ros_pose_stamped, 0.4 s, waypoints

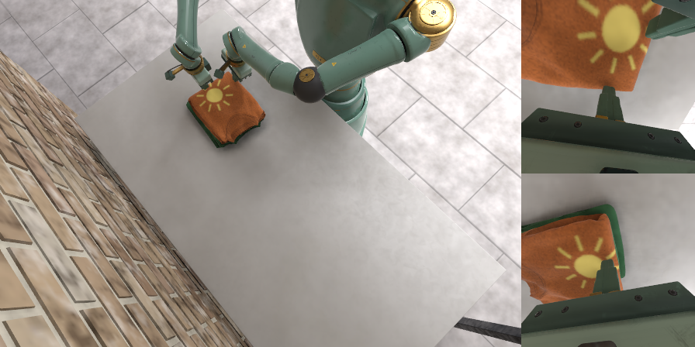R 477 -232 893, -7 0 -100, -10 -100 0, 0. L 377 -178 892, 7 -15 -99, -11 -98 14, 0. Base. Camera 729 443 1979, -15 -26 -95, -74 67 -6
right_pose: {position: {x: 0.4768, y: -0.2316, z: 0.8934}, orientation: {x: 0.998, y: -0.049, z: -0.034, w: 0.001}}
right_gripper: {position: 0.0000}
left_pose: {position: {x: 0.3765, y: -0.1782, z: 0.8916}, orientation: {x: 0.995, y: -0.052, z: 0.038, w: 0.071}}
left_gripper: {position: 0.0000}
base: {forward: 0.0000, left: 0.0000, turn_left: 0.000}

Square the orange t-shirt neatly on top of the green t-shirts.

right_pose: {position: {x: 0.4855, y: -0.2195, z: 0.8982}, orientation: {x: 0.998, y: -0.049, z: -0.028, w: 0.002}}
right_gripper: {position: 0.0132}
left_pose: {position: {x: 0.3778, y: -0.1702, z: 0.8959}, orientation: {x: 0.996, y: -0.052, z: 0.034, w: 0.062}}
left_gripper: {position: 0.0154}
base: {forward: 0.0000, left: -0.0002, turn_left: 0.000}
